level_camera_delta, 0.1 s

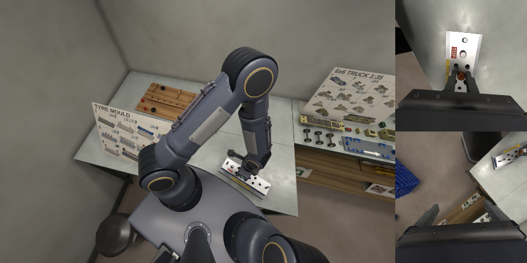R 557 420 -13, 0 100 0, -62 0 78, 110. L 210 734 179, 0 100 0, 56 0 83, 22. Base. Head 35 61. Camera 1577, 0 88 48, 100 0 0

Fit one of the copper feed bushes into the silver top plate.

R500500500500500500500 L500500500500500500509 B500500500 E499499
